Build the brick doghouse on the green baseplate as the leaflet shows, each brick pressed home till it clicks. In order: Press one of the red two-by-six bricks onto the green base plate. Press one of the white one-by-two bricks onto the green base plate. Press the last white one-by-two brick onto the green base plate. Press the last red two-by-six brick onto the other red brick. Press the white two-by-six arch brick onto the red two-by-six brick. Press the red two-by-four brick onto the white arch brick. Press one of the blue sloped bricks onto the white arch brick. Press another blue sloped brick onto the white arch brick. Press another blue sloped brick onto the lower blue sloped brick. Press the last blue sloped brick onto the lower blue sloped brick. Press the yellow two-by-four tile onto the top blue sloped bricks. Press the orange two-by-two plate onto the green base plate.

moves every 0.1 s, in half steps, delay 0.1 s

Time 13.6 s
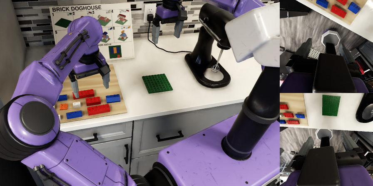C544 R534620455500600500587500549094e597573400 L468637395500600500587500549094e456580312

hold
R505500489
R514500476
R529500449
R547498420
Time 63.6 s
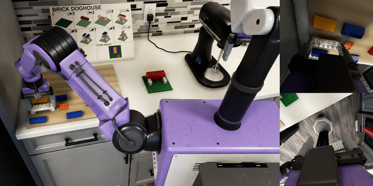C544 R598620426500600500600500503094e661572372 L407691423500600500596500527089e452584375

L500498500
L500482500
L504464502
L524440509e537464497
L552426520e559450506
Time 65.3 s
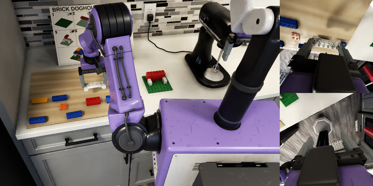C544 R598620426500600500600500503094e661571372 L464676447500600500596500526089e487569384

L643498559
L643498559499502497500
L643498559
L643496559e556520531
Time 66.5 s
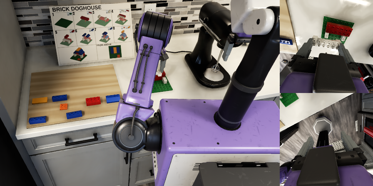C544 R598620426500600500600500503094e661572372 L528677473500600499597500525089e515581400

L540532519e499528526
L520534509e492522521
L507532503
L502530501
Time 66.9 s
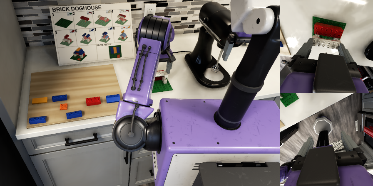C544 R598620426500600500600500503094e661571372 L535682476500600499597500525089e516587406

L500524500
L500518500
L500514500
L500510500
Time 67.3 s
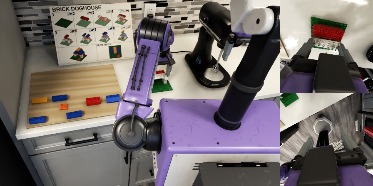C544 R598620426500600500600500503094e661571372 L535685476500600499597500525089e516588407

hold
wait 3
L498504504501500498500
L497504507
hold
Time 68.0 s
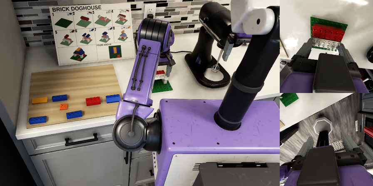C544 R598620426500600500600500503094e661571372 L535686477500600499597500525089e516589407

L497506505
L501510503
L500516500
L501522498
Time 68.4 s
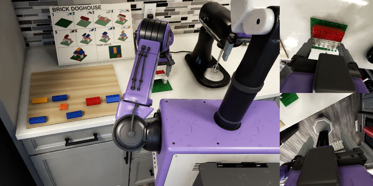C544 R598620426500600500600500503094e661571372 L535686477500600499597500525089e516589408

L501526498
hold
hold
L501512498
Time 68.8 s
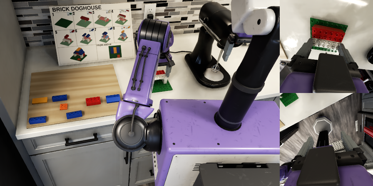C544 R598619426500600500600500503094e661571372 L535687477500600500597500525089e516589408

L501504498
L501502498
hold
hold
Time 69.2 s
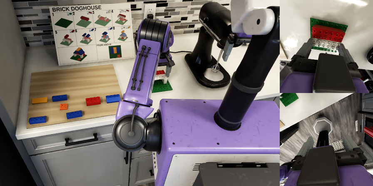C544 R598620426500600500600500503094e661572372 L535687477500600500597500525089e516589407

hold
L501500498498500499510
L501498498
L499486497498504499500
L491474496500510500500
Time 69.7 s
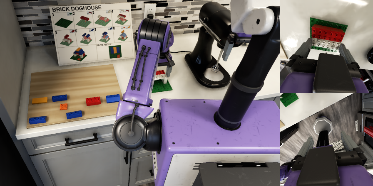C544 R598620426500600500600500503094e661571372 L535687477500600500597500525094e516589407

L472466484500522500500
L448466473500532500500
L429472462500542500500
L415482455500548500500
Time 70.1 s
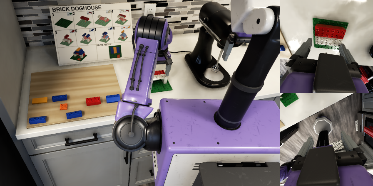C544 R598620426500600500600500503094e661571372 L531682475500600500599500513094e511584404

L410490451500552500500
L409496450498552499500
L409498450500552500500
L409500450499552502500
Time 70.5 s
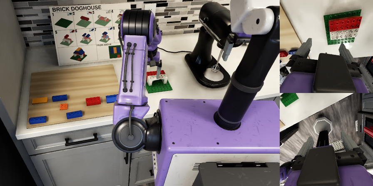C544 R598620426500600500600500503094e661571372 L517680467501600500599499486094e499578399

L409502450499552502500
L409504450499552502500
L409504450500552500500
L409504450500552500500
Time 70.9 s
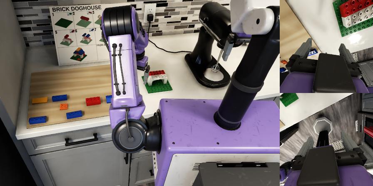C544 R598620426500600500600500503094e661571372 L504680461500600500592500462094e490575395

L409504450498552499500
L409502450497552501500
L409502450499552502500e416506449
L410504451499552502500
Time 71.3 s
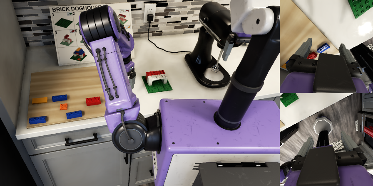C544 R598620426500600500600500503094e661571372 L488681452500600500576500435094e474574386

L410506451500552500500
L410508451500552500500
L410510451500552500500
L414514453500550500500
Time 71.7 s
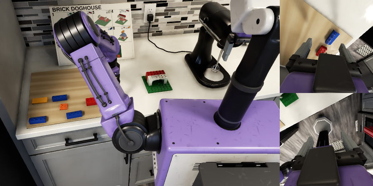C544 R598620426500600500600500503094e661572372 L474682444500600500554500416094e461577377

L423520457499546502500
L437524465499538502500
L455526474499530502500
L472524484500520500500
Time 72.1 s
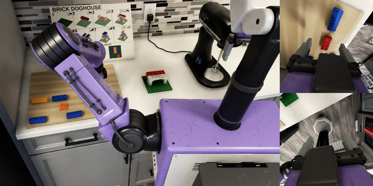C544 R598620426500600500600500503094e661572372 L462685438500600500533500405094e453581370

L486516491500512500500
L495510497
hold
hold
